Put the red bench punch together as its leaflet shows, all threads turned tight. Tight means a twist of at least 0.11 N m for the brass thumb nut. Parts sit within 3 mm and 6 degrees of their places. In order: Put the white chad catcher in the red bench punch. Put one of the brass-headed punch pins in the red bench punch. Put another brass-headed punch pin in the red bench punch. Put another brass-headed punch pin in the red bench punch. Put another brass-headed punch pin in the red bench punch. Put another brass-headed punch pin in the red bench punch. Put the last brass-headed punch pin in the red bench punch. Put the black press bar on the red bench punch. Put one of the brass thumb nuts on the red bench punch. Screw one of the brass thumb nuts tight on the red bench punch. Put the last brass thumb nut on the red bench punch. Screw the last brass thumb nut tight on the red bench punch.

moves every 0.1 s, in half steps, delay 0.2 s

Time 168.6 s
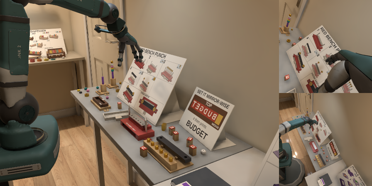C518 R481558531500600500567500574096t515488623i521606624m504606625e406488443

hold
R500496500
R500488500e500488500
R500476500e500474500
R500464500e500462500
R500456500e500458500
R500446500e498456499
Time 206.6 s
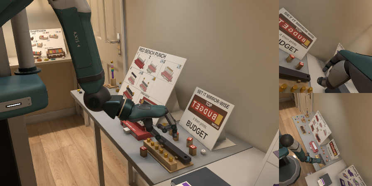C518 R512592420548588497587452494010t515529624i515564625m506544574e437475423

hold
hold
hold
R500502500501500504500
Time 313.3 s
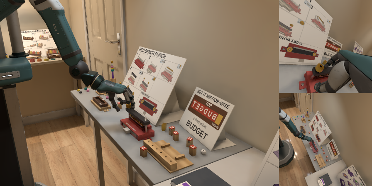C518 R476598497531595507592472474034t515513624i515581626m507544574e394477502

R496500499487490501500
hold
hold
R500500500500500500500
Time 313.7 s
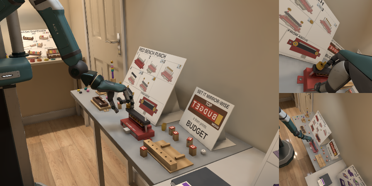C518 R475598496530595497595470488034t515513624i515581626m507544574e394477502

hold
R498500501
R488500505
R479502509500498500500
R478500513
R482500514
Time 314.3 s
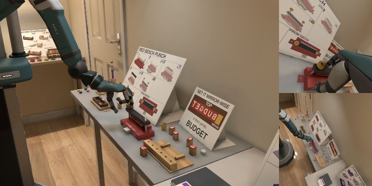C518 R474599497530595497595470488034t515513624i515581626m507544574e394477503

R488500513500498500500i501498500
R489500516i502496500
R492500521500496500500i503495500
R496500524
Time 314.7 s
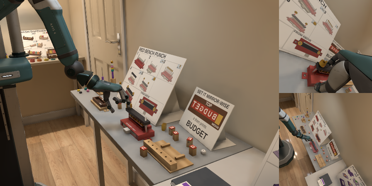C518 R470599498530595497595470489035t515513624i513583625m507544574e393476503

R501502527499494502500i504496500
R504502532498492501500
R508500538i505494500
R511500542498492499500
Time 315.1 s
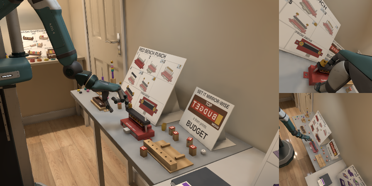C518 R469599499530595498595470489035t515514624i513583625m507544574e393475504

R515502543
R518502546498490501500i506495500
R521502545
R521504545
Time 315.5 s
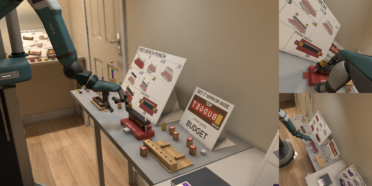C518 R469599499530595498595470489033t515514624i513580625m507544574e393476504

R516502540498492501500i507494501
R507500527
R502500501498498499500i503488500
R502502486500502500500i500493499
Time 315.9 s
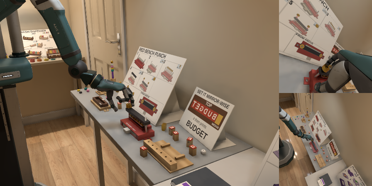C518 R474599503529596498595470492036t515514624i518586625m507544574e394477505

R499502481500504500500i498494499
R493500479i496494499
R489500478500504500500i495492499
R484500481i495489499
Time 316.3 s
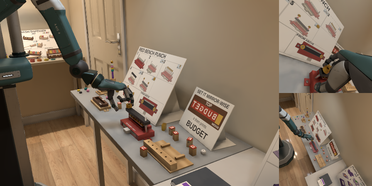C518 R474599502530595497595470492034t515514624i522581626m507544574e394477505

R481500486i496486499
R480500497i499486499
R484500506i500487499
R487500509
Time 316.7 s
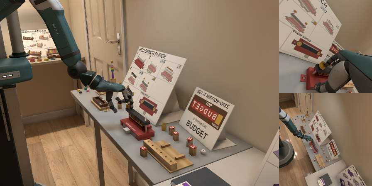C518 R473599498530595496595470490035t515514624i516583625m507544574e394477503

R490500514500498500500i501495500
R489502516i501499500
R493502519500496500500i501501501
R499502520i501504501
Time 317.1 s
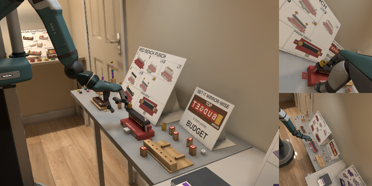C518 R470599499530595497595470489029t515514624i515572625m507544574e393476503

R503502519499496502500i501506501
R506502516499496502500i501508501
R510500515i500509501
R513500514500496500500i500511500
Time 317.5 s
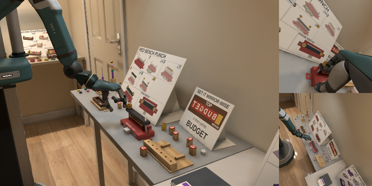C518 R469599502530595498595470491029t515514624i515571625m507544574e393475505

R516500511i500513500
R517500507i500515500
R518500501i499516500
R516498494i498513500
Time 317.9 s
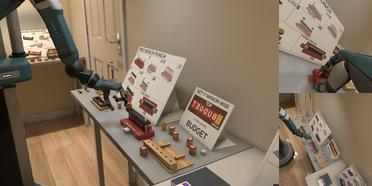C518 R470599505529596498595471494029t515514624i517572625m507544574e393476506

R513498489500502500500i498509500
R508500486i498503500
R504500485500504500500i498499500
R502500484i499497500
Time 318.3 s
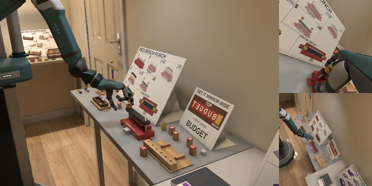C518 R473599504529596498595471494037t515514624i516588625m507544574e394477506

R498500483500504500500i499495500
R497500482i500493500
R492500485500504500500i500492500
R489500487i500491500
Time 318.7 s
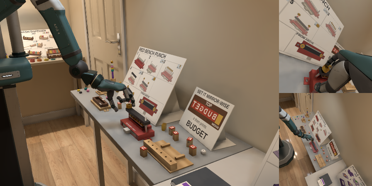C518 R474599501529596497595471492038t515514624i514589625m507544574e394477505

R486500490i500490500
R485500496i501489500
R483500502i501489500
R484500506i502489500
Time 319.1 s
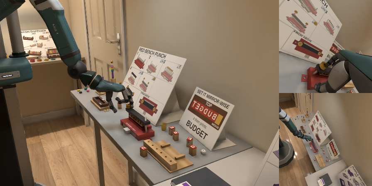C518 R473599499529596497595471490036t515514624i514586625m507544574e394477503

R487500511i503489500
R489500516500498500500
R492502521500496500500i503495500
R498502522i503499500
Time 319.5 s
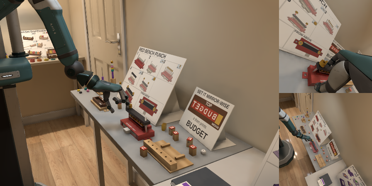C518 R470599498529596497595471489032t515514624i513578625m507544574e393476503

R504502524500494500500i503502501
R506502522i502505501
R509502519500496500500i501508501
R513502514500496500500i500510501
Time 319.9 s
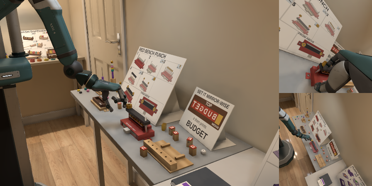C518 R469599502530595498595470491028t515514624i516570625m507544574e393476505

R514500510i499511501
R515500506i499513500
R516500500i498513500
R514500494i498512500
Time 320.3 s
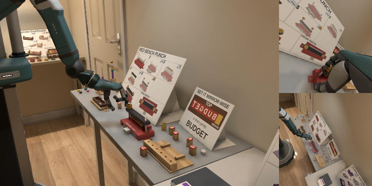C518 R470599505530595498595470493029t515514624i517573625m507544574e393476506

R511498489500502500500
R508498486i497506499
R505498483500502500500i497501499
R503500482500504500500i497499499
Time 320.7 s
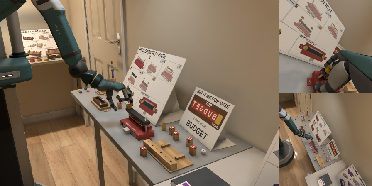C518 R473599505530596498595470493036t515514624i517585626m507544574e394477506

R499498481i498496500
R495500482500504500500i499494500
R490500485i500493500
R489500487i500491500
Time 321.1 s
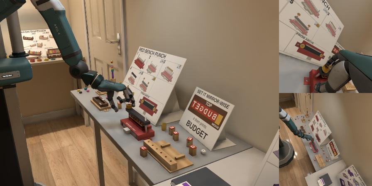C518 R474599501529596497595471491037t515514624i514588625m507544574e394477505

R492500492500502500500i501490500
R495500496i502490501
Ri502491500
Ri502491500
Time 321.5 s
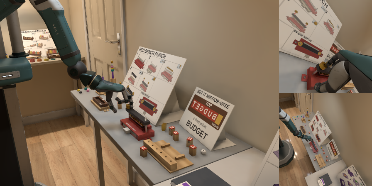C518 R473599499529596497595470490036t515514624i513585625m507544574e394477503

Ri502491500
hold
Ri502492500
hold
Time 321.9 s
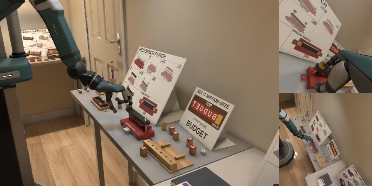C518 R473599498529596497595470489034t515514624i514581625m507544574e394477503

hold
hold
R490502506i502493500
R486500505
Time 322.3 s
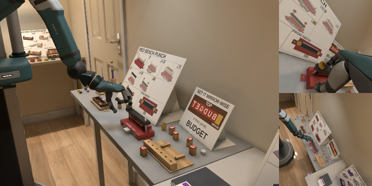C518 R473599498530595497595470489033t515514624i514580625m507544574e394477503

R484500506i503492500
R487502511
R488502515i502496500
R491500518500496500500i502498500
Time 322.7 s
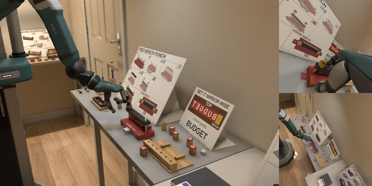C518 R471599498529596497595470489032t515514624i515578626m507544574e393476503

R494500523i502499500
R499502527500494500500i503500500
R503502526i502504500
R508502523499494502500i502507500
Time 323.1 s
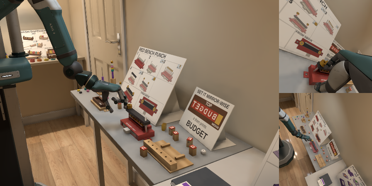C518 R469599499530595497595470490030t515514624i515573625m507544574e393476504

R510502517i501509500
R512502516500496500500i500511501
R516500511i499512501
R517500507i499513501
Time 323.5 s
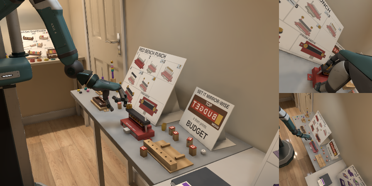C518 R469599504529596498595471492029t515514624i517572624m507544574e393476506

R515498500i499513500
R512500493i498511500
R511500489500502500500i498507500
R510498488i498504500
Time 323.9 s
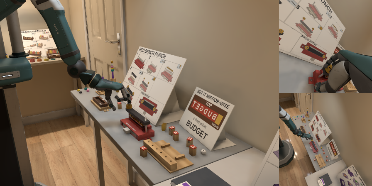C518 R472599505529596498595471494034t515514624i517581625m507544574e394477506

R506498485500502500500i497500500
R502498484500502500500i498497500
R498500483500504500500i498495500
R497500482i499493500
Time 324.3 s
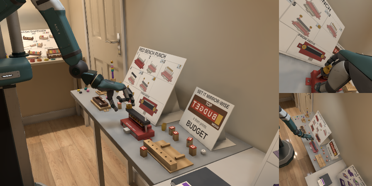C518 R474599503529596498595471493037t515514624i516588625m507544574e394477505

R492500483i499492500
R489500487500502500500i500491500
R486500490i500490500
R485500494500502500500i501489500
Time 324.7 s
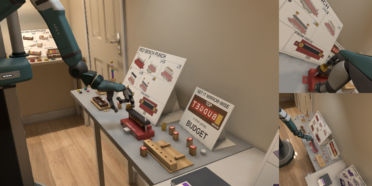C518 R473599500529596497595471491037t515514624i514587625m507544574e394477504

R484500500i502489499
R484500504
R487502511500498500500i503492499
R490502514i502496500
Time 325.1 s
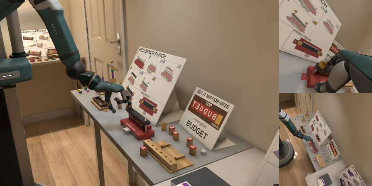C518 R471599498529596497595471489034t515514624i513582625m507544574e393476503

R493502519500496500500i502498501
R496502522i503499501
R501502525500494500500i503501501
R505504526i503504501
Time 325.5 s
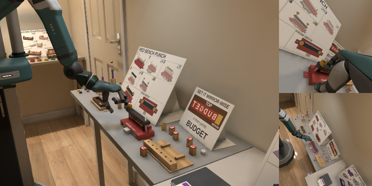C518 R469599499530595497595470490031t515514624i514576624m507544574e393476504

R509504521i502508501
R512502516499496502500i501509501
R515500513i500511501
R516500509i499513501
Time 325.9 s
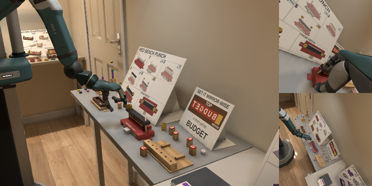C518 R469599503530595498595470492029t515514624i517572625m507544574e393476505

R515500504i499514500
R513500497i499512500
R513498491i498509499
R510498486500502500500i498506500
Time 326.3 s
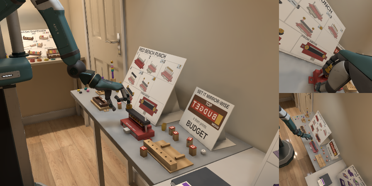C518 R471600505529596498595471494032t515514624i518579626m507544574e394477506

R508500486i498503500
R504500485501504498500i497499500
R500500484i498496500
R496500484500504500500i498494500
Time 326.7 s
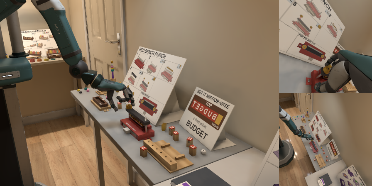C518 R474600503529596498595471493037t515514624i516589625m507544574e394477506

R494500484i499493500
R490500485i500491500
R489500489500502500500i501491500
R485500494i501490500
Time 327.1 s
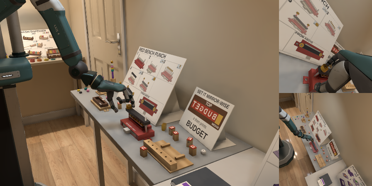C518 R474600500529596497595470491037t515514624i514587625m507544574e394477504

R484500498i501490500
R485500502i502490499
R485500508i502489499
R486500513
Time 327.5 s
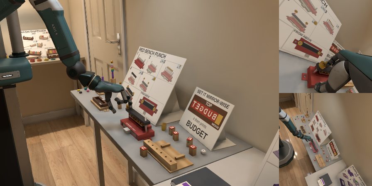C518 R472600498529596497595470490036t515514624i513585625m507544574e394477503

R489500518500496500500i503492500
R492500521
R497500518i504495500
Ri504495500
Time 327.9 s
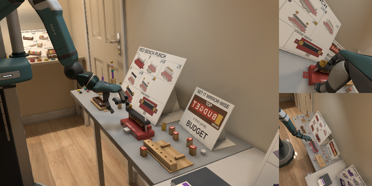C518 R469600499529596497595470489032t515514624i513578625m507544574e393476503

R499500518
Ri504496500
R497500518i505496500
R489496511i505496501
R482488505498498501500
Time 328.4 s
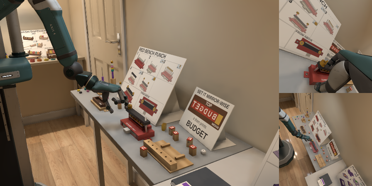C518 R469600499530595497595470489032t515514624i513579625m507544574e393476504

R490476508493494502500i505496501
R505468505489490503500i500502500
R515476504483486508500i497505500
R522486504480480511500
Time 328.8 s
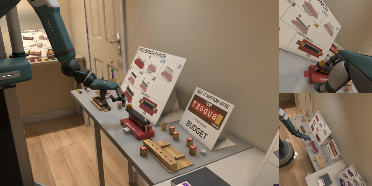C518 R467596500529596495595471492031t515514624i519575626m507544574e391473504

R523492506478478513500
R523492506476476512500
R523492506476476510500
R523494508476476510500
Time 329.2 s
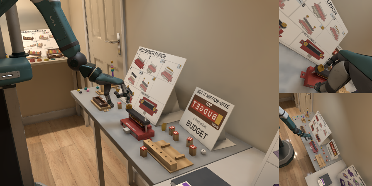C518 R471594500523596485597478509033t515514624i515580626m507544574e389471505

R523494508478476511500
R523494508478476511500
R521494506480476511500
R517496505481478509500
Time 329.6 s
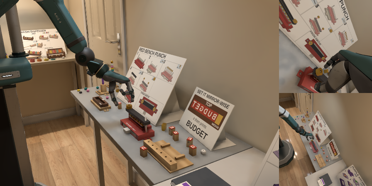C518 R476592501519594472595489529033t515514624i515580626m507544574e390471506

R513496504486484506500
R510496503491490504500
R506498502495494503500
hold
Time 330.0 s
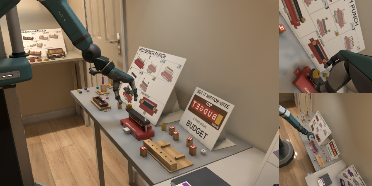C518 R479591501518591464591499542033t515514624i515580626m507544574e391472508

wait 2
Rt500499500i500502500m500500501
Rt500493501i502508501m499501512
Rt500484501i505515501m498514535
Rt500478499i507521499m499537547
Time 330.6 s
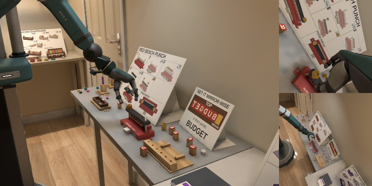C518 R480591501518591463590500544033t515514624i515580626m507544574e391473508

Rt500481498i506515498m501558538
Ri504511498m502545518
Rm501527503
Rm500512499
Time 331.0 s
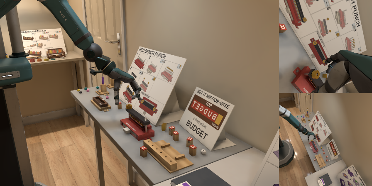C518 R480591501518591463590500544080t515493624i522601626m505575622e391473508

hold
Rt500502501i500498501m500498500
R498504499t500511501i500484501m500488500
R498512499i500485501
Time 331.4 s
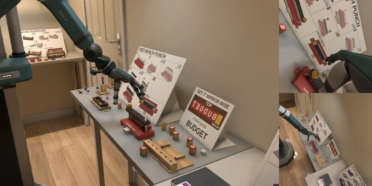C518 R480591501518591463590500544096t515488623i523605624m506605625e391473508

R498520499t500513501i500488500m500488500
R500522500i500491499m500488500
R499522502i500489500m500488500
R499518502t500502498i500488500m500488500
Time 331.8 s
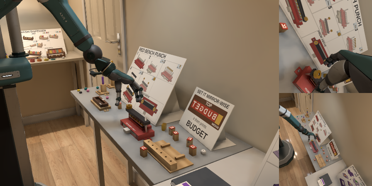C518 R479593501518591463590500544078t515499625i523590625m506592625e392474508

R500512500t500507499i500488500m500488500
Rt500510500i500489500m500489500
Rt500511500i500495500m500495500
Rt500504500i500495500m500495500
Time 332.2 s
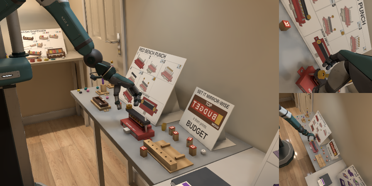C518 R479597502518591463590500544057t515506625i523577625m506578625e394476508

Rt500504500i500495500m500495500
Rt500504500
Rt500505500i500495500m500495500
Rt500506500i500495500m500495500
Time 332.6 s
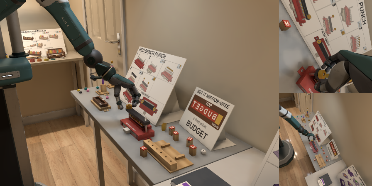C518 R479597501518591463590500544040t515514625i523569625m506570625e394476508

Rt500506500i500495500m500495500
Rt500506500i500495500m500495500
Rt500506500i500500499m501500500
Rt500506500
